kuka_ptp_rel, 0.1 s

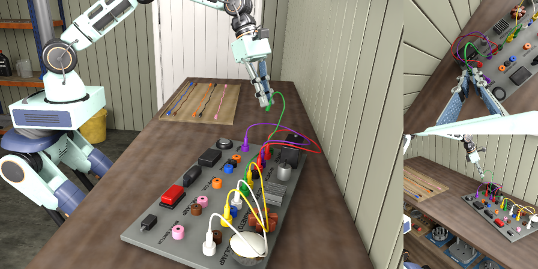R joints -27 50 -56 74 30 50 24, 705 -132 174, 32 -34 -88, -73 -68 0, 10. Torso joints 266. Base. Camera 600 -1015 446, -8 91 -40, 100 9 0

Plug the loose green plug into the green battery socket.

PTP_REL {A1 -0.92, A2 0.71, A3 0.70, A4 3.88, A5 0.80, A6 -7.13, A7 -1.74}
GRIP(0.0)
